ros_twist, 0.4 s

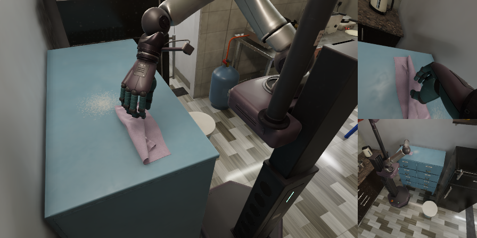R 104 495 1186, 2 6 -100, -74 67 2, 27, tips 15 26 124, 21 67 125, 4 67 125, -12 68 122, -28 70 109. Camera -372 610 1575, 68 -32 -66, -41 -91 2

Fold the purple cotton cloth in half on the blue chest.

twist: {linear: {x: -0.168, y: 0.018, z: -0.041}, angular: {x: 0.02, y: -0.05, z: -0.61}}
gripper: {position: 0.027}
thumb: {thumb_x: 0.000, thumb_y: 0.000, thumb_z: 0.000}
index: {index_x: 0.000, index_y: 0.000, index_z: 0.000}
middle: {middle_x: 0.000, middle_y: 0.000, middle_z: 0.000}
ring: {ring_x: 0.000, ring_y: 0.000, ring_z: 0.000}
little: {little_x: 0.000, little_y: 0.000, little_z: 0.000}
